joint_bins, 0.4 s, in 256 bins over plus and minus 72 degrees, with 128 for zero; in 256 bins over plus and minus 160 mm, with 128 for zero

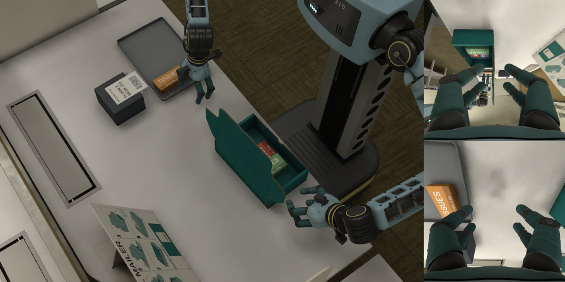R joints 58 53 -80 113 60 -79 -32, 438 -185 841, 14 2 -99, -5 100 1, 70, tips 19 -43 131, 19 44 131, -19 43 131, -19 -43 131. L joints 24 73 -24 89 119 -81 -173, 458 334 966, 9 -70 -71, 100 9 3, 32, tips 19 24 131, 19 -24 131, -19 -24 131, -19 24 131. Torso joints 712. Base. Camera 948 687 2316, -27 -41 -87, -82 57 -2

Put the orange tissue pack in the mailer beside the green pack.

123 144 131 118 134 141 106 160 128 128 128 128 128 128 128 128 128 128 128 128 128 128 128 128 128 128 128 75 128 128 128 128 128 128 128 128 128 128 128 128 128 128 128 128
